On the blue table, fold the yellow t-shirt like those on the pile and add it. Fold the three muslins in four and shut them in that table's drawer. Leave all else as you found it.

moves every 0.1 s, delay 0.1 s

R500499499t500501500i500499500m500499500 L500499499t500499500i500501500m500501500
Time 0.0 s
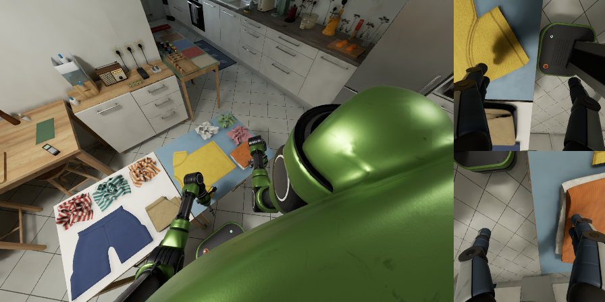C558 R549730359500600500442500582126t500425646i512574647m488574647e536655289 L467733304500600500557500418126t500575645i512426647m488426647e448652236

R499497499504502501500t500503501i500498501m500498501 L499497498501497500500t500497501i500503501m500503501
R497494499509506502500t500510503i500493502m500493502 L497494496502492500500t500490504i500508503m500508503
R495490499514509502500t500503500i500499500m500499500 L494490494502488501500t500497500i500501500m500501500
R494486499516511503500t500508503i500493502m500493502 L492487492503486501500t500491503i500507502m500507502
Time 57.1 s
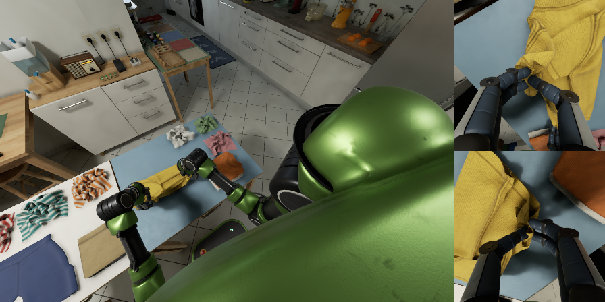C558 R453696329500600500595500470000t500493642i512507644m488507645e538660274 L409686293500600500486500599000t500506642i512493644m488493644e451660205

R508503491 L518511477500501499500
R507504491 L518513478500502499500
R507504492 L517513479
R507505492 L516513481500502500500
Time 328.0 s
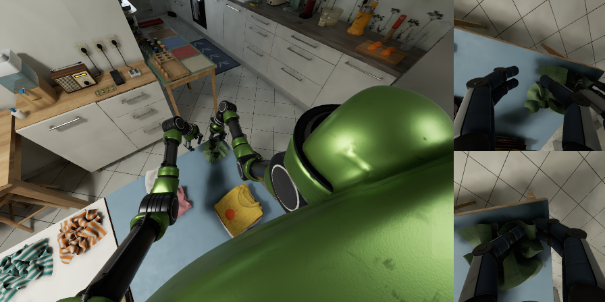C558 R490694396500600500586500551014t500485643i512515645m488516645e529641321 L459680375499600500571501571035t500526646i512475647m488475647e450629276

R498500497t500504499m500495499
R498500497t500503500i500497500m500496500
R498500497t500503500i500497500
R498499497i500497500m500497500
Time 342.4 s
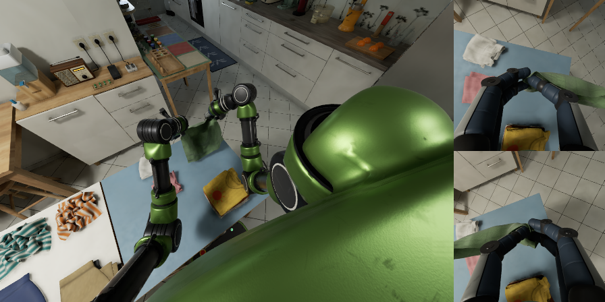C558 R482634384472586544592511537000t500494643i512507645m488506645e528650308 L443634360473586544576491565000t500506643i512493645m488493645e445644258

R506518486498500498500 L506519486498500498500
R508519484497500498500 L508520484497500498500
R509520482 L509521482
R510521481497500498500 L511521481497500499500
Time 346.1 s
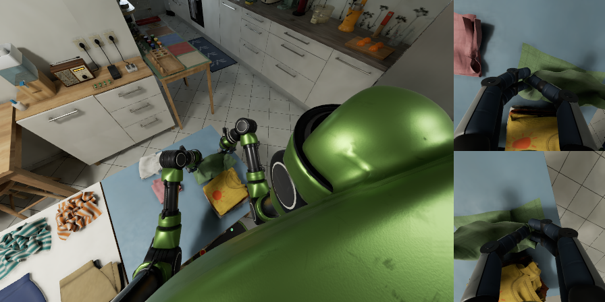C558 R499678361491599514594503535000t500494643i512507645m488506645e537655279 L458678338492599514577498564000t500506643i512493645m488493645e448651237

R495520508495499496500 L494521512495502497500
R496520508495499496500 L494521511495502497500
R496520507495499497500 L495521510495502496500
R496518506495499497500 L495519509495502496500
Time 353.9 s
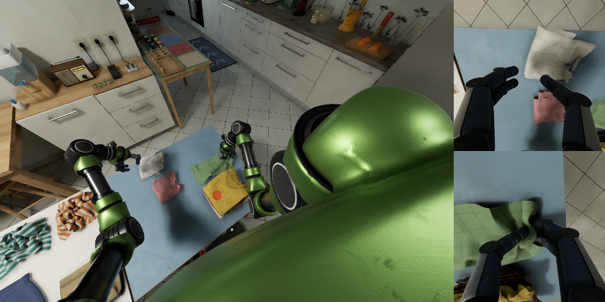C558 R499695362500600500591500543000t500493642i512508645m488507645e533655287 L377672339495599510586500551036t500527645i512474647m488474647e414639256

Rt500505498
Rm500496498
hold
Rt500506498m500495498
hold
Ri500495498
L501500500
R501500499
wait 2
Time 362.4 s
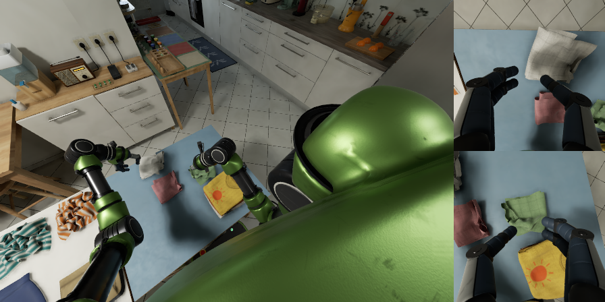C558 R470663334487593535593499537040t500471646i512528647m488528647e544655266 L376673339495599509587500550036t500527645i512474647m488474647e413639257

L499522510497505498500
R501500500 L499526512497505498500
L499527513497505499500t500499500i500501500m500501500
L499527513497505499500
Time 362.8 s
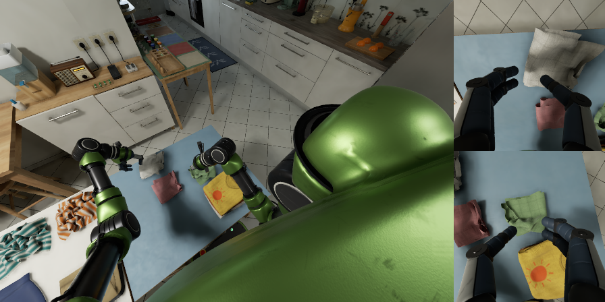C558 R470663334487593535593499537040t500471646i512528647m488528647e544655266 L376681343498600506589500545036t500527645i512474647m488474647e411635261

L499526512497504499500
L499523509497504499500
L499520506497504498500
L500515503
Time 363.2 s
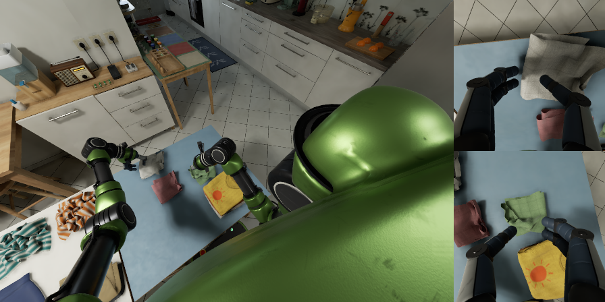C558 R471663334487593535593499537040t500471646i512528647m488528647e544655266 L375690347499600502592500540034t500526645i512475646m488475646e408630266

L500511501
L501509499500501500500
L500507499
L501506499
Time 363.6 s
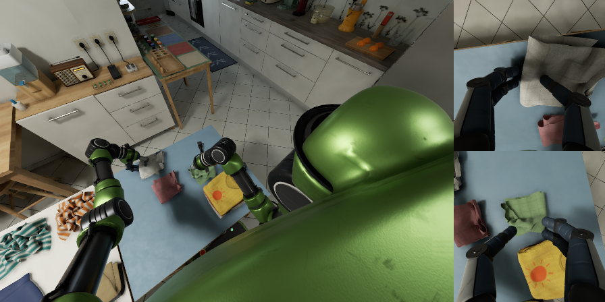C558 R471663334487593535593499537040t500471646i512528647m488528647e544655266 L375694347500600500592500538034t500526645i512475646m488475646e407626269

L501504499
L502502500t500496499i500503499m500503499
L504502500t500497500i500503500m500503500
L504501501t500499500i500501500m500501500
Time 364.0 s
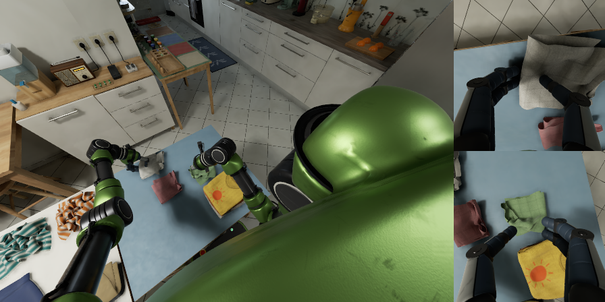C558 R473662333487593535593499537040t500471646i512528647m488528647e546654264 L378694346500600501593499538031t500524645i512476646m488476646e409625268

L504501500t500494499i500504499m500504499
L503501500t500490497i500508498m500508498
L503501500t500489497i500509498m500510498
L503500500t500491497i500508498m500508498
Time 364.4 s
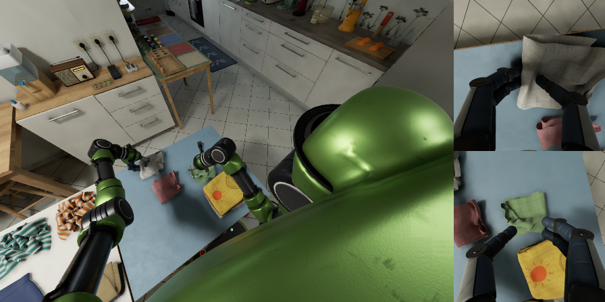C558 R473662333487593535593499537040t500471646i512528647m488528647e546654265 L379695346500600500593499538018t500517643i512482645m488482645e409625268

L504500500t500494499i500507499m500506499
L504499500t500495499i500506499m500505499
Li500505499m500505499
L503498500t500496499i500504499
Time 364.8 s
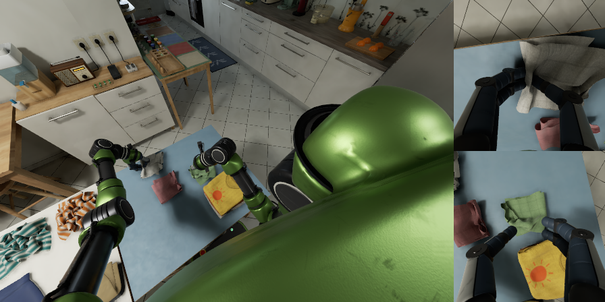C558 R471663334487593535593499537040t500471646i512528647m488528647e544655266 L377696348500600500593500538003t500509641i512489644m488489644e408627269

L503499500i500504499m500504499
L503499501t500496499
L503499500m500504499
hold
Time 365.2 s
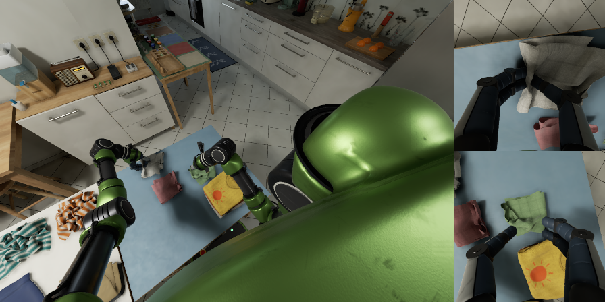C558 R471663334487593535593499537040t500471646i512528647m488528647e544655266 L378695348500600500593500538001t500508641i512490644m488490644e408627269

L502499499t500496499i500504499m500505499
hold
hold
Lt500495498i500505499m500506498
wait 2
L500496499501499501500
L500491498501498501500i500505498
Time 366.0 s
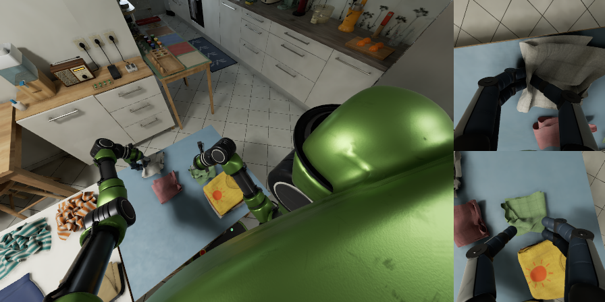C558 R471663334487593535593499537040t500471646i512528647m488528647e544655266 L379695349500600500593500538001t500508642i512491645m488490645e408627269

L500486497502497501500
L500483496502497501500
L499480496502497501500t500494498
L499479495502497501500
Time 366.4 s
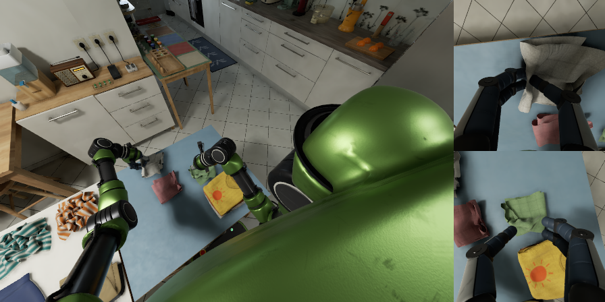C558 R471663334487593535593499537040t500471646i512528647m488528647e544655266 L378693348499600502592500540000t500508642i512491645m488491645e410630267

L498478495502496501500
L497478494502495501500i500505498m500506498
L496477493502494501500
L495476492502493501500
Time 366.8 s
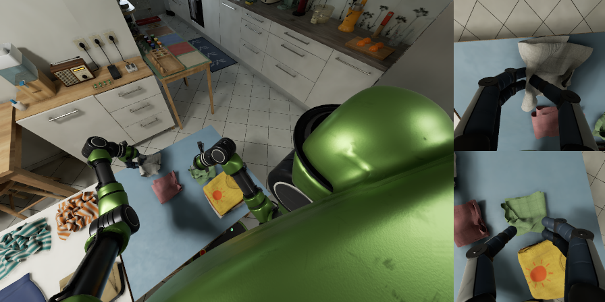C558 R471663334487593535593499537040t500471646i512528647m488528647e544655266 L377685347498600504590500544000t500508642i512491645m488490645e411632264

L494475491502493501500
L493475490502493500500
L492476489502493500500
L491476489502493501500
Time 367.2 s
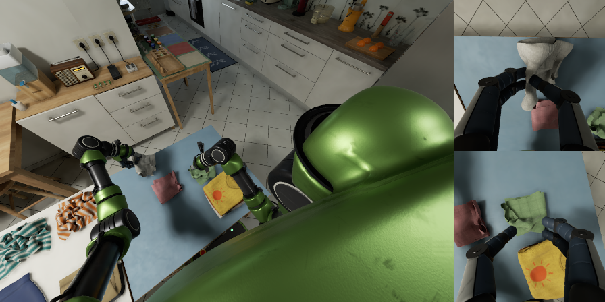C558 R471663334487593535593499537040t500471646i512528647m488528647e544655266 L375677344496600506586500551000t500508642i512491645m488490645e411635261

L490477487502494501500
L489477486502494501500
L487477484502494500500
L485478483502494500500
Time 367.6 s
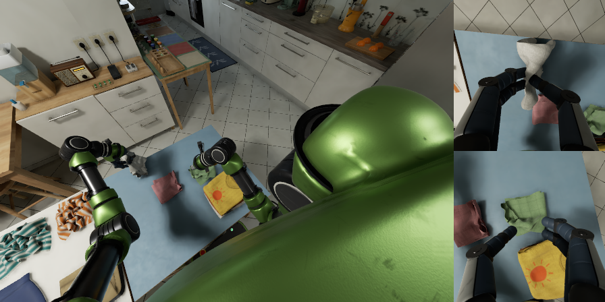C558 R471663334487593535593499537040t500471646i512528647m488528647e544655266 L372670341495599509582499557000t500508642i512491645m488490645e410636259

L485479483502494501500
L485480483502494501500
L488483485502494501500
L490486487502494500500
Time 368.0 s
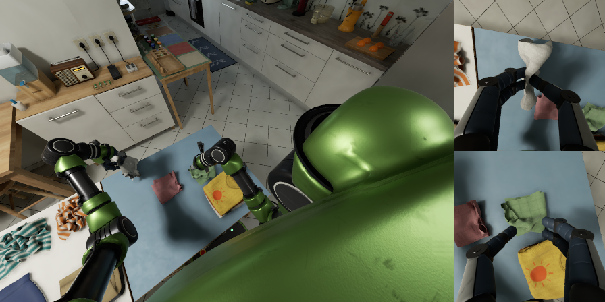C558 R471663334487593535593499537040t500471646i512528647m488528647e544655266 L367663336494599511578498563000t500508642i512491645m488490645e409637256

L494492492
hold
hold
hold
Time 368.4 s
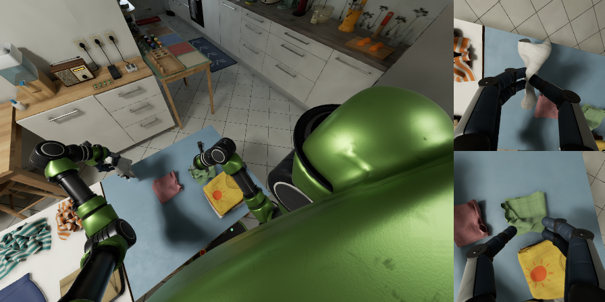C558 R473662333487593535593499537040t500471646i512528647m488528647e547654265 L367659331493599512574497567000t500508642i512491645m488490645e410637253

hold
L501499499
B496500500
B487500500
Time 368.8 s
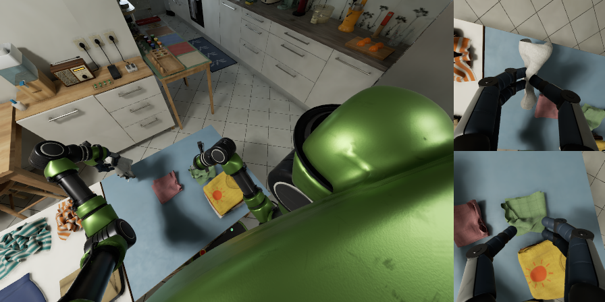C558 R471663334487593535593499537040t500471646i512528647m488528647e544655266 L364659332493599512574497567000t500508642i512491645m488490645e408638254

B476500500
L503496496501500501500 B465500500
B456500500
B448500500
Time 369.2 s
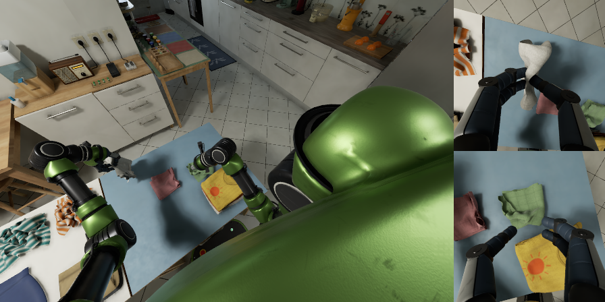C558 R475664329487593534593499537040t500471646i512528647m488528647e550656260 L369661327493599512574497567000t500508642i512491645m488490645e413639248

B442500500
B438500500
B434500499
B432500499
